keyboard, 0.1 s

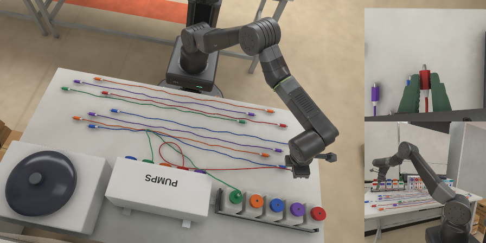R 475 889 276, 31 95 -3, -8 0 -100, 14. Base. Camera 972, 5 89 46, 100 -6 0

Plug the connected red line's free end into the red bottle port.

> r11 s2 k1 q6 j5 x14
